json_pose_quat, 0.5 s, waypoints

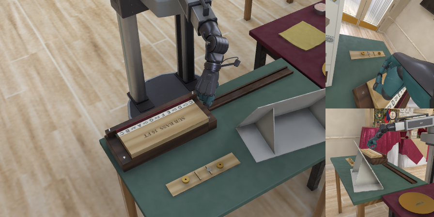R 664 -198 161, 2 -1 -100, 62 -79 2, 0, tips 18 35 104, 19 60 104, 6 32 73, -8 29 67, -17 31 59. Base. Camera 1643 -859 1334, -64 30 -71, 48 87 -7
{"arm": {"position": [0.664, -0.198, 0.161], "rotation": [0.008, 0.946, 0.325, 0.005], "gripper": 0.000, "thumb": [0.018, 0.035, 0.104], "index": [0.019, 0.060, 0.104], "middle": [0.006, 0.032, 0.073], "ring": [-0.008, 0.029, 0.067], "little": [-0.017, 0.031, 0.059]}, "base": [0.000, 0.000, 0.000]}

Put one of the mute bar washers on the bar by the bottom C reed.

{"arm": {"position": [0.614, -0.190, 0.177], "rotation": [0.005, 0.971, 0.240, -0.002], "thumb": [0.018, 0.038, 0.103], "index": [0.020, 0.056, 0.102], "ring": [-0.008, 0.029, 0.065], "little": [-0.016, 0.031, 0.060]}}
